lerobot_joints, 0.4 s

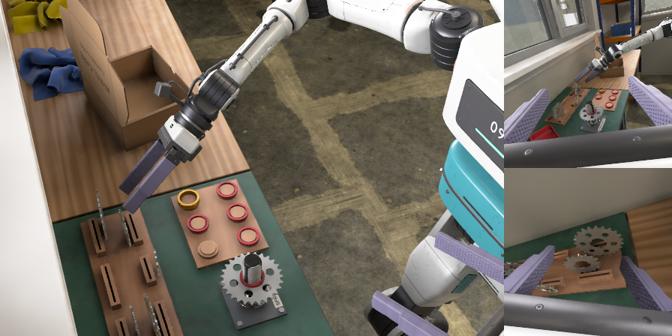R joints 75 68 -88 96 53 -26 -107, 655 -349 92, 81 19 -56, -14 -85 -50, 106. L joints 16 50 14 130 -66 64 -29, 398 145 329, 35 -93 -14, -94 -35 -4, 128. Torso joints 311. Camera 819 542 1099, -29 -62 -73, -91 42 0
{"right_j1.pos": 74.7, "right_j2.pos": 68.1, "right_j3.pos": -88.4, "right_j4.pos": 96.0, "right_j5.pos": 53.3, "right_j6.pos": -25.9, "right_j7.pos": -107.1, "right_grip.pos": 83, "left_j1.pos": 15.7, "left_j2.pos": 49.6, "left_j3.pos": 13.6, "left_j4.pos": 129.5, "left_j5.pos": -66.4, "left_j6.pos": 64.1, "left_j7.pos": -29.3, "left_grip.pos": 100, "t1.pos": 310.8}

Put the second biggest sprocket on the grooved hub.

{"right_j1.pos": 74.3, "right_j2.pos": 63.5, "right_j3.pos": -89.7, "right_j4.pos": 88.2, "right_j5.pos": 56.4, "right_j6.pos": -22.7, "right_j7.pos": -110.9, "right_grip.pos": 83, "left_j1.pos": 15.7, "left_j2.pos": 49.6, "left_j3.pos": 13.6, "left_j4.pos": 129.5, "left_j5.pos": -66.4, "left_j6.pos": 64.1, "left_j7.pos": -29.3, "left_grip.pos": 100, "t1.pos": 310.7}
